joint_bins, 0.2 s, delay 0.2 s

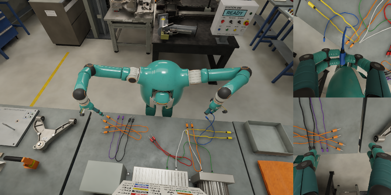R joints 6 102 21 100 -75 103 -74, 343 -502 1083, -1 0 -100, 0 -100 0, 126, tips 0 -75 146, 12 74 147, -12 74 147. L joints 146 114 -115 136 -65 95 -7, 266 342 1083, -2 -2 -100, 58 -81 0, 8, tips 0 14 128, 12 -12 130, -12 -11 130. Torso joints 473. Base. Camera 824 -68 1972, -60 -5 -80, -8 100 0

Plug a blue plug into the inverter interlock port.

128 128 128 128 128 128 128 255 128 128 128 128 128 128 128 128 128 134 113 142 104 144 143 168 0 128 128 128 128 128 128 128 128 128 128 128 128 128
